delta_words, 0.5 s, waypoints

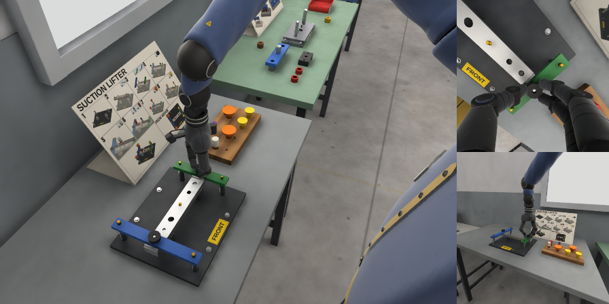R -80 750 692, 0 100 1, -31 -1 95, 19, tips 0 -21 176, 15 21 178, -15 21 177. Base. Camera 856, 0 71 71, 100 0 0

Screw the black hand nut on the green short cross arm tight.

R left 3 away 1 cw 55 close 14t500525489i500480493m500482493 B500500500
